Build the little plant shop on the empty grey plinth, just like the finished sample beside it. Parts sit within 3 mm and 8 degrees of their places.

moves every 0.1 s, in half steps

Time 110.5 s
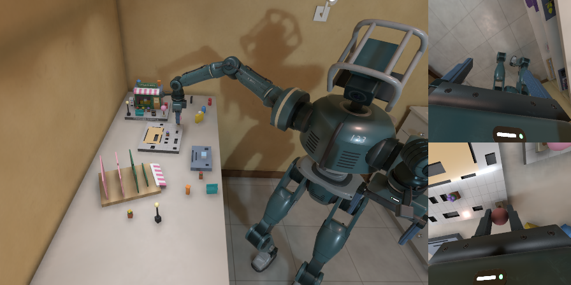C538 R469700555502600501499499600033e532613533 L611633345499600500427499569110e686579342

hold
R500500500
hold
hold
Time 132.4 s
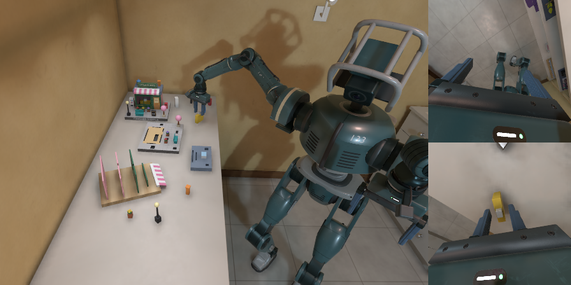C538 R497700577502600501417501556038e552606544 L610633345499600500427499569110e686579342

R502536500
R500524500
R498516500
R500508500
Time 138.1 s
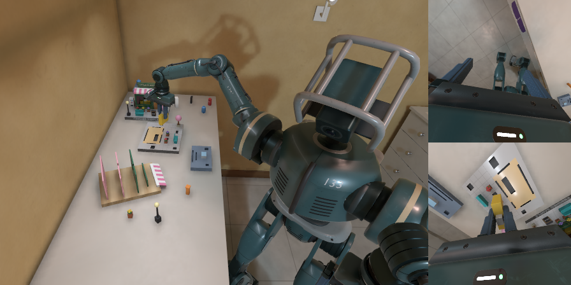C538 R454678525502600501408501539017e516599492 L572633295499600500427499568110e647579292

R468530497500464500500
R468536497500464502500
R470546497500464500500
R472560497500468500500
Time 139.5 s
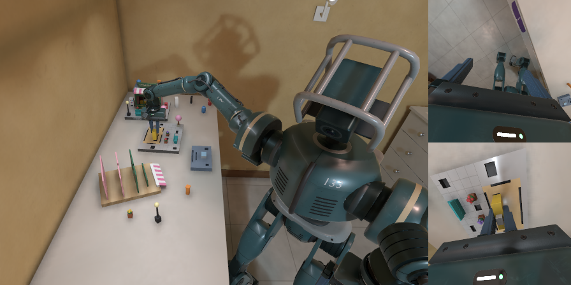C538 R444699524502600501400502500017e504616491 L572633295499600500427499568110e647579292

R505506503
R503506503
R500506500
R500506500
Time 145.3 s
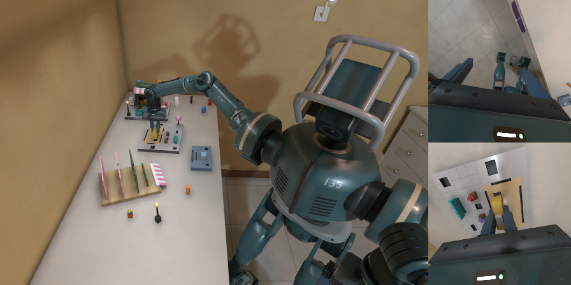C538 R444698525501600501400501501017e505615492 L572633295499600500427499568110e647579292

R500486500498498500500
hold
hold
hold
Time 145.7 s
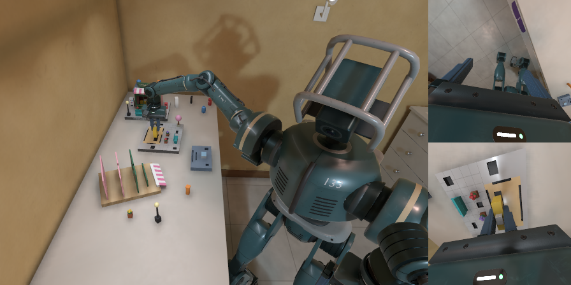C538 R444696525501600501400501500017e506615492 L572633295499600500427499568110e647579292

B495496504
B488490511
B479483519
B471476526
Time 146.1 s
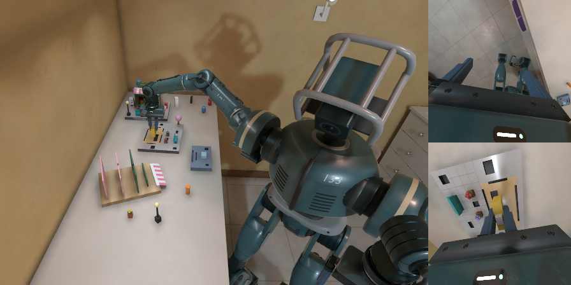C538 R441696526501600501400501497017e503615495 L576633300499600500425499566110e651579300

R500500500 B464470532
B460467535
B458465537
B459465538
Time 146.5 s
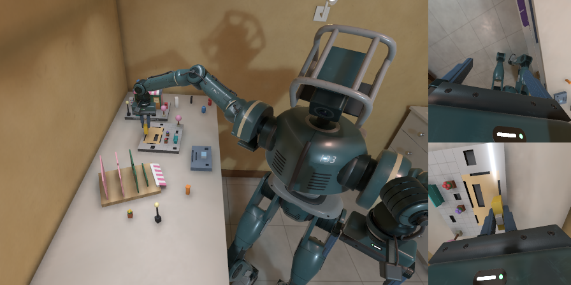C538 R430696531501600501401501487017e495614507 L587633320499600500418499558110e661579327

B461466536
B464469533
B469474528
B475480522
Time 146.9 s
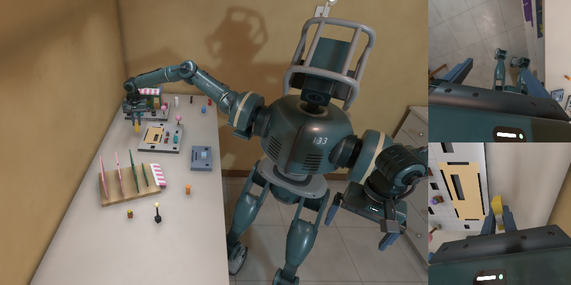C538 R417696535501600501403502477017e485614517 L595633341499600499413499549110e669579355

B484487514
B493494507
hold
hold
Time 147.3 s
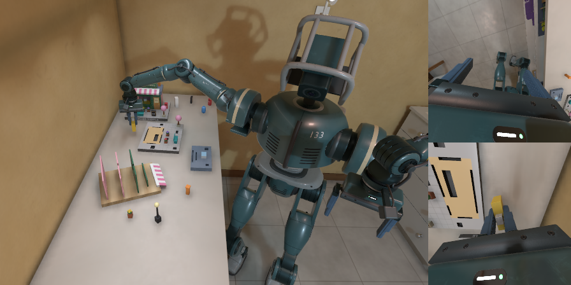C538 R414696535501600501403501474017e482615519 L597633346499600499412500547110e670579363

hold
hold
hold
hold
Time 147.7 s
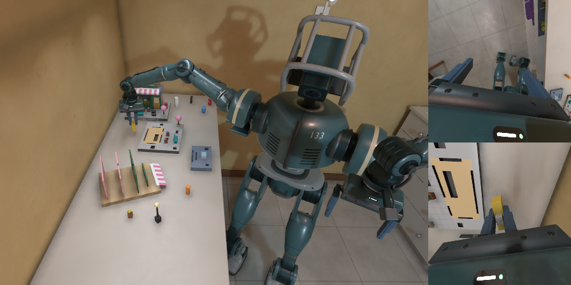C538 R414696535501600501403501474017e482614519 L597633346499600500412499547110e670579362

R496494489498508500500
R491492477496516499500
R485494466494524499500
R483500461492530498500
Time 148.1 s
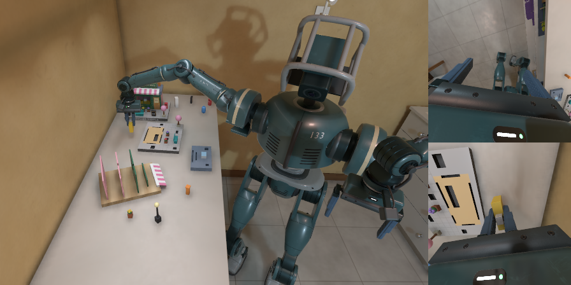C538 R412695530502600498401501488017e481615518 L597633346499600500412499547110e670579363

R484516463494528499500
R487530470496522499500
R492536484
R497532495498504500500
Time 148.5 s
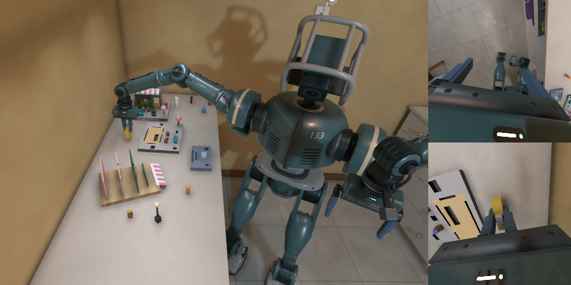C538 R410701525502600495400502501017e477618515 L597633346499600500412499547110e670579363

R500520500
hold
hold
hold
R500502500
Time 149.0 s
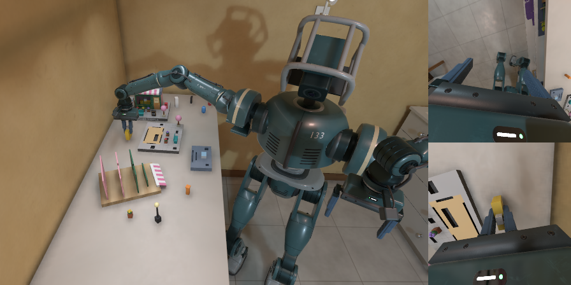C538 R410703525502600494400502501017e477620515 L597633346499600500412499547110e670579363

R500506500
R500508500
R498508500500498502500
R498508500
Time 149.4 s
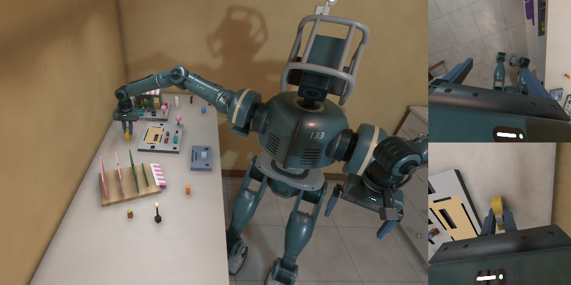C538 R409704525501600494400501500017e476620514 L597633346499600500412499547110e670579363

R500506500
R500506502
R500504500
R500504500
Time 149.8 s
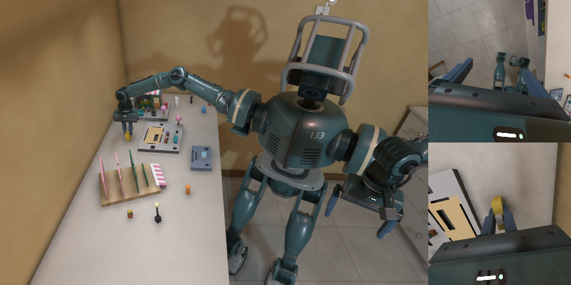C538 R409706525501600494400501500017e476621514 L597633346499600500412499547110e670579363

R500504500
R500504500
R500506500
R500500500
hold
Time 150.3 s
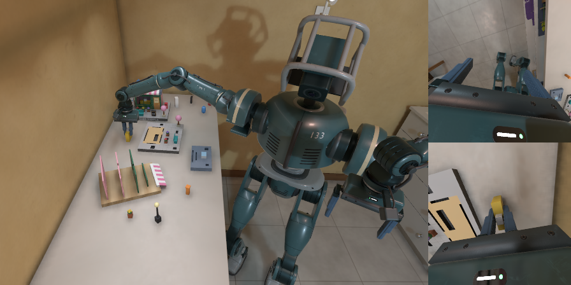C538 R409706525501600494400501500017e476621514 L597633346499600500412499547110e670579363

hold
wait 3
R500500500500500500514
hold
R500500498
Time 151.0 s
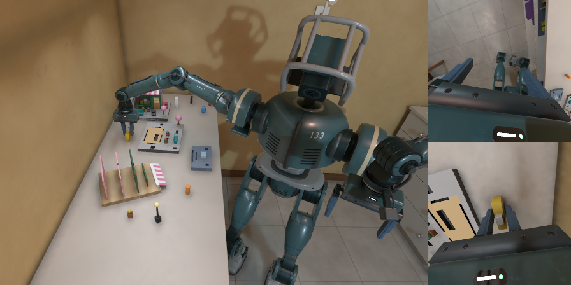C538 R409706525501600494400501500031e476621514 L597633346499600500412499547110e670579363

hold
hold
hold
R500476502
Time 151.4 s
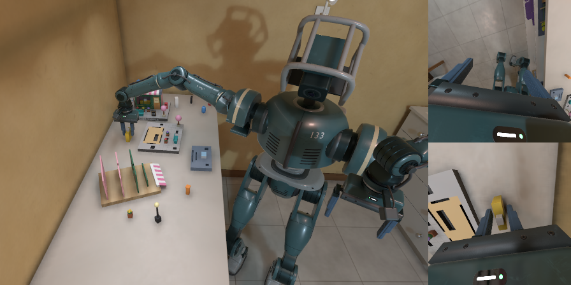C538 R409705525501600494400501500031e476621514 L597633346499600500412499547110e670579363

R500450502500500500507
R501432502506500499500
R502436500511500498500
R500472502511500498500
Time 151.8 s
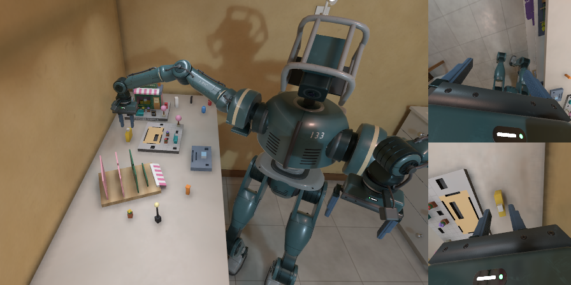C538 R409692525501600499400501500038e479615517 L597633346499600500412499547110e670579363

R500508502508500500500
R500518500
hold
hold
hold
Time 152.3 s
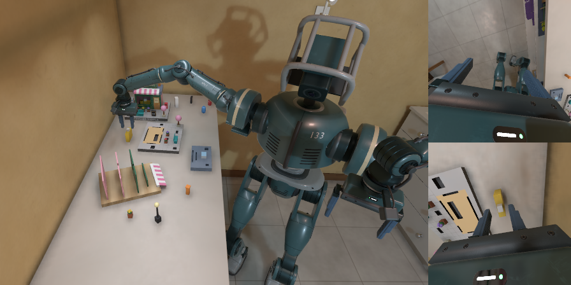C538 R409695525501600502400501500038e479615516 L597633346499600500412499547110e670579363

R499522498
R499544498
R498546500
R500536502
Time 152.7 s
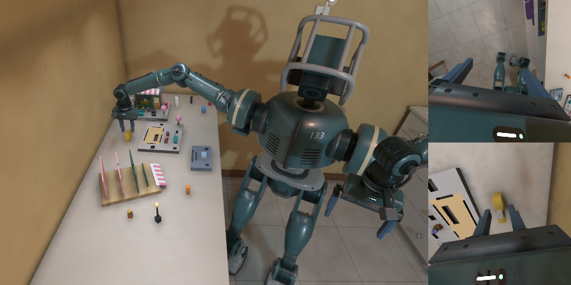C538 R409702525502600502400502500038e477618515 L597633346499600500412499547110e670579363

R500524500
R500516500
hold
hold
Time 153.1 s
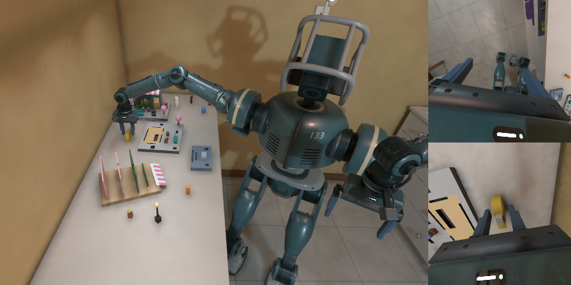C538 R409705525502600502400502500038e476620514 L597633346499600500412499547110e670579363

hold
R500500500500500500472
hold
hold
hold
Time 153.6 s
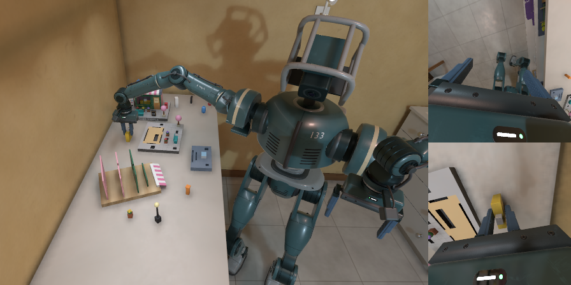C538 R409705525502600502400502500019e476620514 L597633346499600500412499547110e670579363

hold
hold
hold
R500500500500500500493
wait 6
R506480499
R516460500
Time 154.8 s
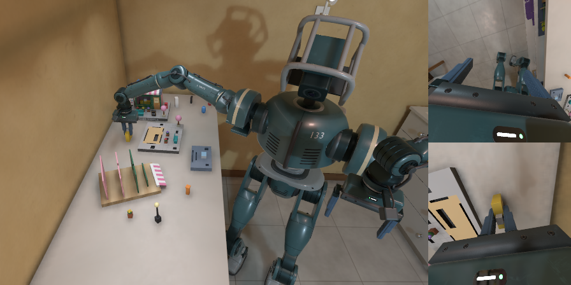C538 R409705525502600502400502500017e477619514 L597633346499600500412499547110e670579363

R541450501
R564452501
R580462500e565428536
R591474499e567432530
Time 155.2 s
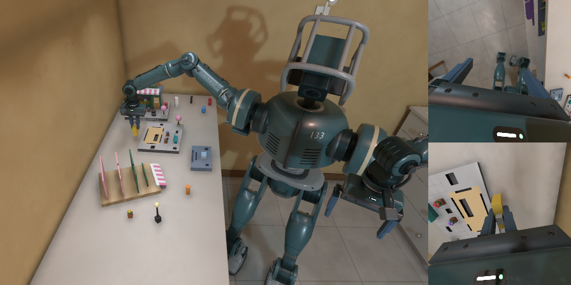C538 R421694525501600503400501500017e488606522 L597633346499600500412500547110e670579363

R593486497e566442526
R591496499e561454521
R574512499e544470513
R554524498e525488508
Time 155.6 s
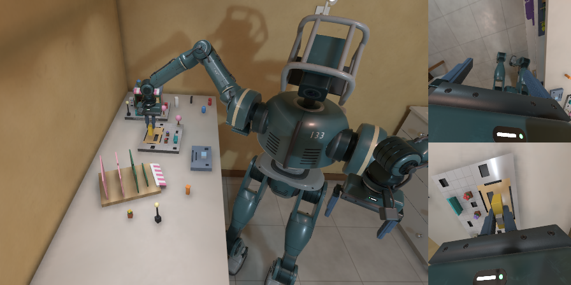C538 R440693525501600502400501500017e500595526 L597633346499600500412499547110e670579362

R529532499e505504505
R510532500e493510503
R502520500e492508500
Re496502499
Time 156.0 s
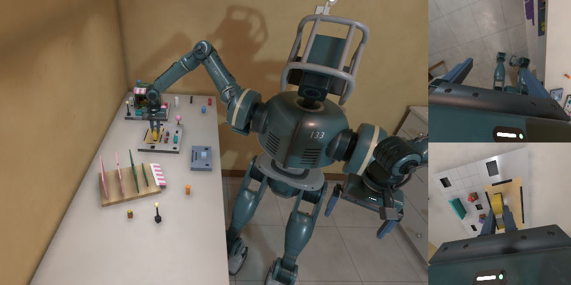C538 R444699525501600502400501500017e500596527 L597633346499600499412500547110e670579362

hold
hold
hold
R500504500
R498506500
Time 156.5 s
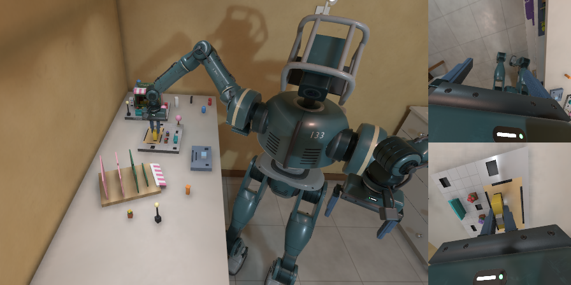C538 R444700525501600502400501500017e500596527 L597633346499600500412499547110e670579362

R498508500
R500506500
R500506500
R500504500
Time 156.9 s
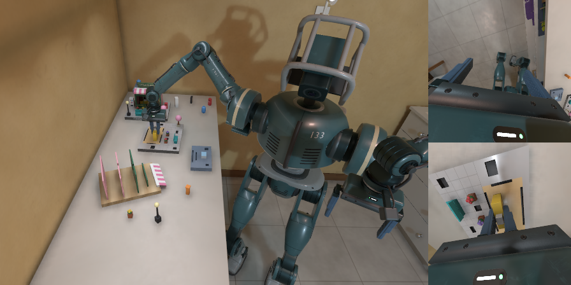C538 R444701525501600502400501500017e499597527 L597633346499600500412499547110e670579362

R500506500
R500506500
R500508500
R500508500
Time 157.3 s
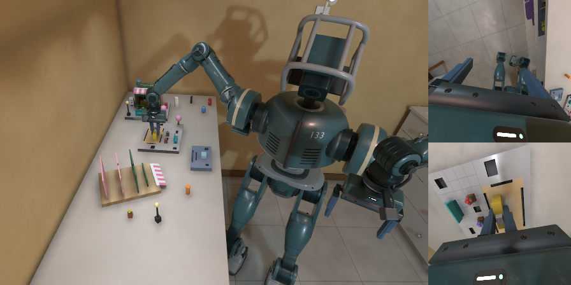C538 R444702525501600502400501500017e499598527 L597633346499600500412499547110e670579362

R500510500
R500508500
R500506498
hold
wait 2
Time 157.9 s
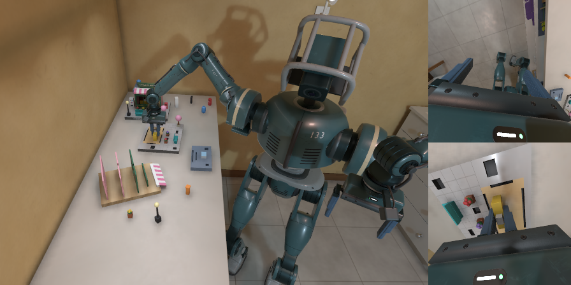C538 R444704525501600502400501500017e498599527 L597633346499600500412499547110e670579362

R500500500500500500514
hold
hold
hold
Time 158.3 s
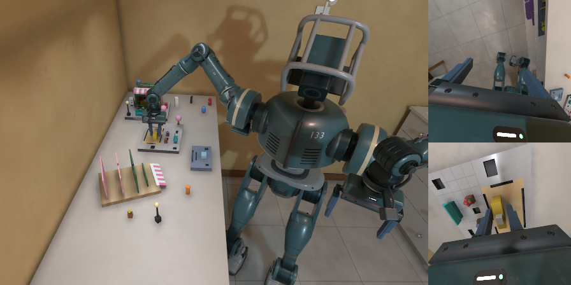C538 R444704525501600502400501500031e498599527 L597633346499600500412499547110e670579362

hold
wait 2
R501476488500504500505
R500452473500510500500
R500440449500518500500
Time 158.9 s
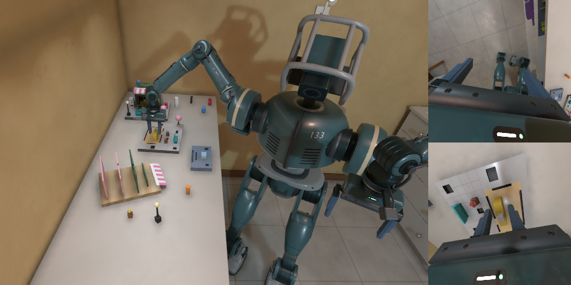C538 R443699522501600502400501503036e500596526 L597633346499600500412500547110e670579362

R499442424498528500500
R499450407500534500500e490456463
R499460401500536500500e481460457
R498468397500538498500e478468456
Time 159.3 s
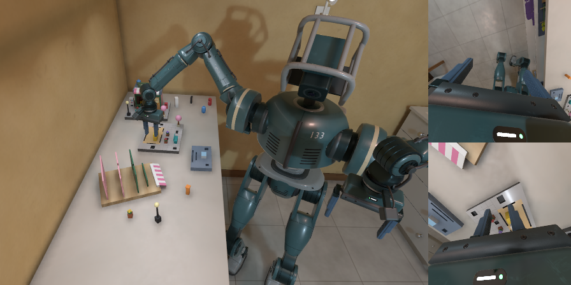C538 R443687500501600503404500530036e499586519 L597633346499600500412500547110e670579363

R498472397498538500500e475476457
R498478397498538500500
R498478397498540500500
R500482395500540500500
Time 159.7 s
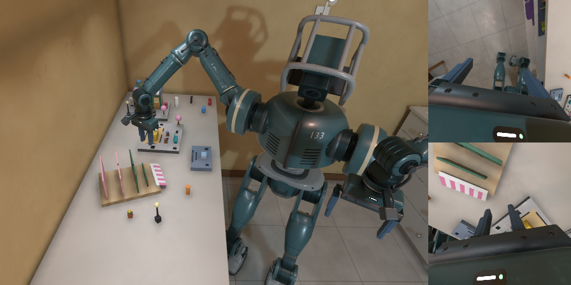C538 R442682478501600502417500556036e493582509 L597633346499600499412500547110e670579363

R498482397500538500500e467486447
R498484397498538500500e468490443
R498486397498538500500e469494441
R498488397500538500500e469496439
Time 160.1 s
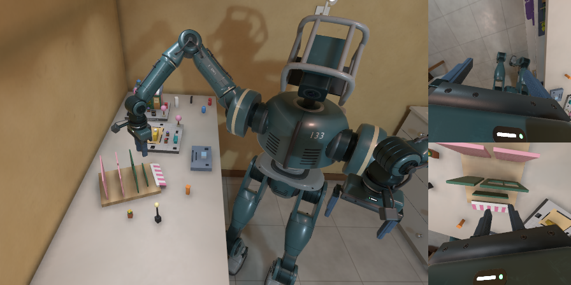C538 R442679456501600502435499576036e486579497 L597633346499600500412500547110e670579363

R496488394500540500500
R496492394498540500500e466512445
R498494397498538500500e468514443
R496498396500538500500e470516437
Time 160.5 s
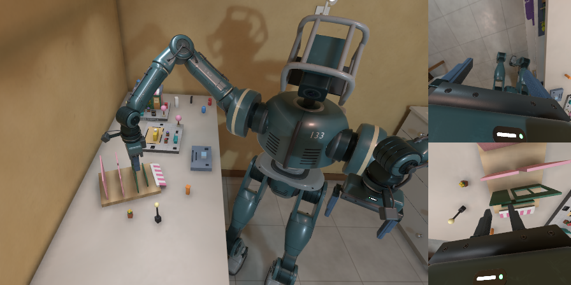C538 R441678433502600502460498592036e479580484 L597633346499600499412500547110e670579363

R496502396500538500500e469522433
R496512396500538502500e468530435
R497522401498536501500e471534433
R498536419498530500500e473538438
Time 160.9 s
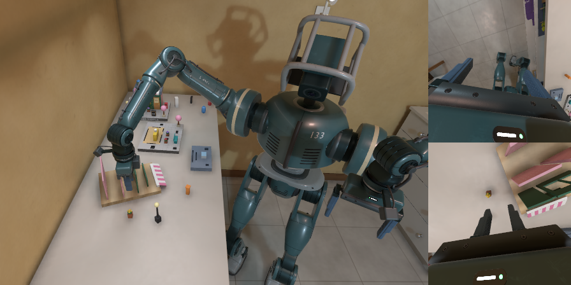C538 R441682411501600502486498599036e472586468 L597633346499600499412500547110e670579363

R498548440498522500500
R496564466500512502500
R497574485500506502500
R499564496
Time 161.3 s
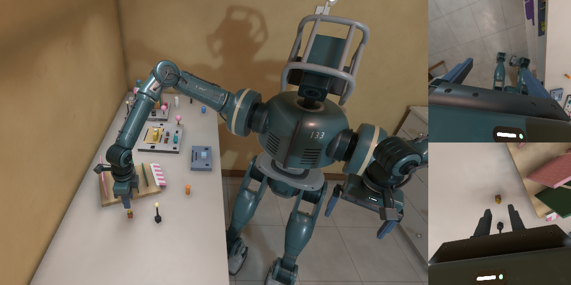C538 R440696405501600503494498600036e468594457 L597633346499600500412499547110e670579362

R498544500
R498522501
R500508502
hold
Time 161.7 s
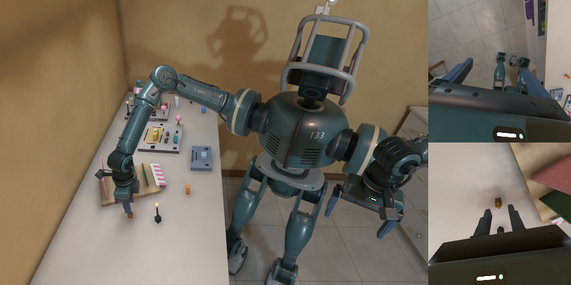C538 R440700405501600502494498600036e467597456 L597633346499600500412499547110e670579362

R500500500
R498502500
R499518498
R497536495500498500500
R497538495
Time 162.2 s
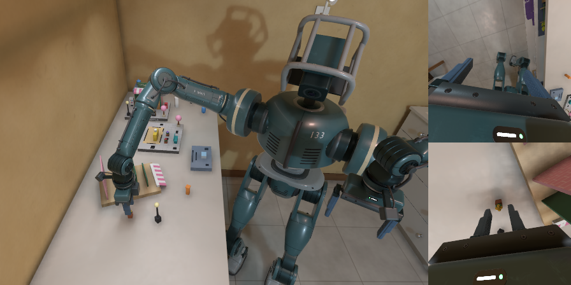C538 R440704404501600502494498600036e466600454 L597633346499600500412499547110e670579362

R499530498
R500520500
R502514500
R500506500
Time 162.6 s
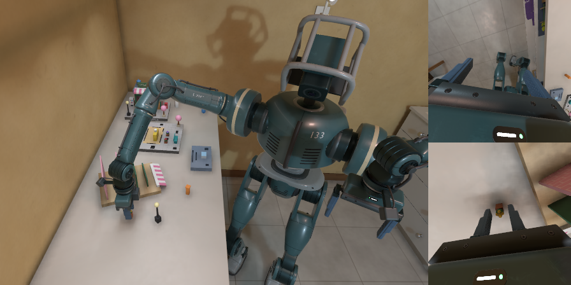C538 R440709404501600502493498600036e465603452 L597633346499600500412499547110e670579362

hold
R500500500
R500500500500500500474
hold
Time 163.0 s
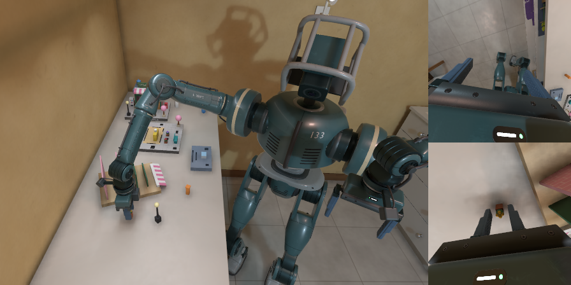C538 R440709404501600502493498600031e465603452 L597633346499600500412499547110e670579362

hold
hold
hold
hold
R500500500500500500494
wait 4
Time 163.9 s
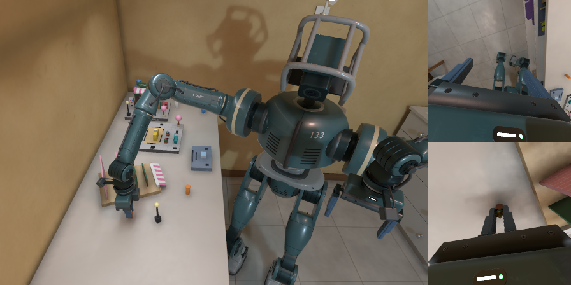C538 R440709404501600502493498600016e465603452 L597633346499600500412499547110e670579362

R502480500
R502454500e509470512
R500430500e513460522
R500416500e516456528
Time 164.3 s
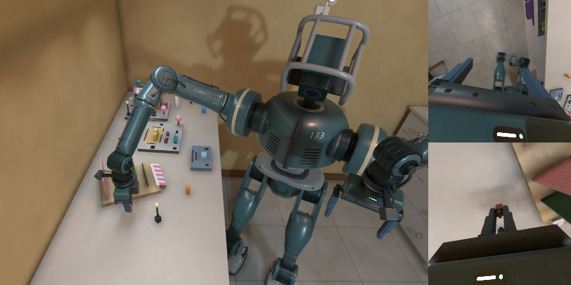C538 R440698404501600502493498600016e467598455 L597633346499600500412499547110e670579362

R502408500
R502408500e511472542
R500418500
R500432502
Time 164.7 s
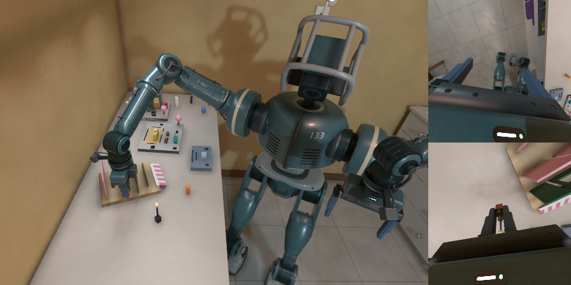C538 R440680404501600502494498600016e469591463 L597633346499600500412499547110e670579363

R500450500
R500466498
R500482498
R500494500
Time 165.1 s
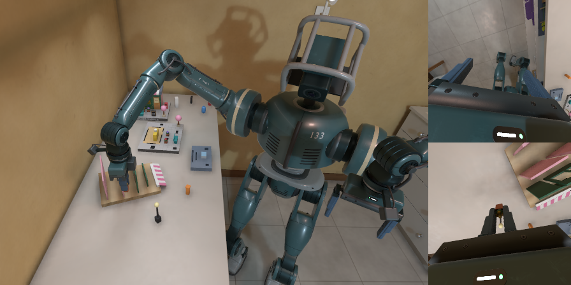C538 R440673404501600502493498600016e471588465 L597633346499600500412499547110e670579363

hold
hold
B499500497
B495498487
B490496472
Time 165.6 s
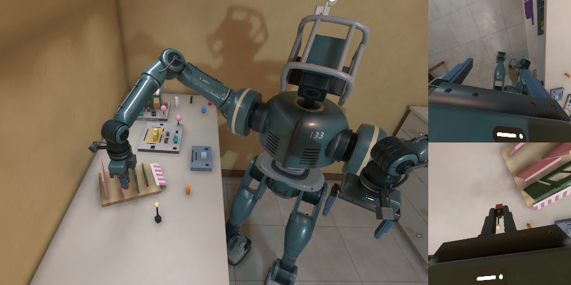C538 R439673409501600502496498600016e471588467 L595633347499600500413499549110e669579362

R500500502498500500500 B485494458
B481492446
R500500502 B478491436
R500500502 B476491430
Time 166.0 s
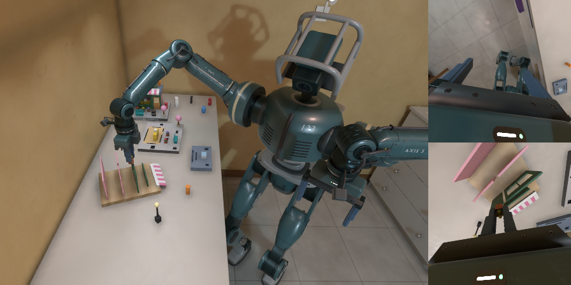C538 R435673445501600501513499599016e476588494 L578633357499600500423499563110e656579360

B475491427
B474491427
B475491431
B478492437
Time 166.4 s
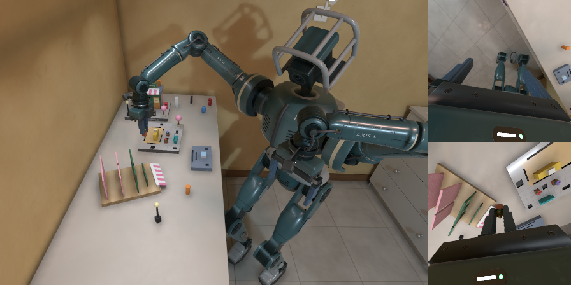C538 R440673490501600501534499594016e491588530 L561633374499600500438500578110e637579360

B482493446
B486494457
B490496471
B495498486
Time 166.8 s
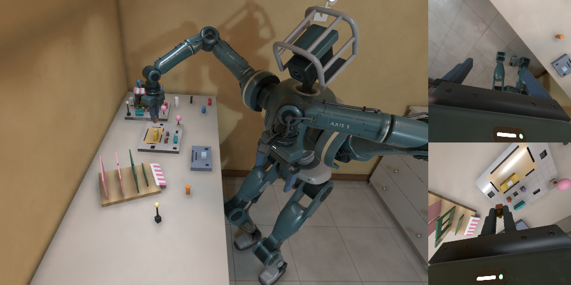C538 R446673512502600500544499590016e503588550 L554633384499600500447500585110e626579362

hold
hold
hold
hold
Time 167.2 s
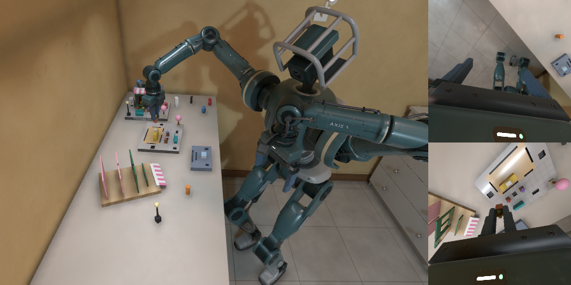C538 R447673513502600501544498590016e504588550 L553633384499600500447499585110e625579362

R501490502500490500500
R503480503500480500500
R507484504500470500500
R509494506500466500500
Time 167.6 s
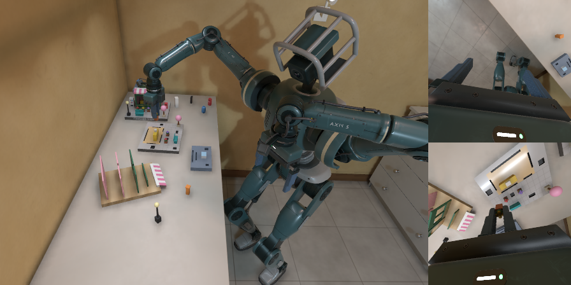C538 R447670514502600501532498595016e505588552 L553633384499600500447499585110e625579362

R506502508500464500500
R507506506500462500500
R507510506500462500500
R507512506500464500500
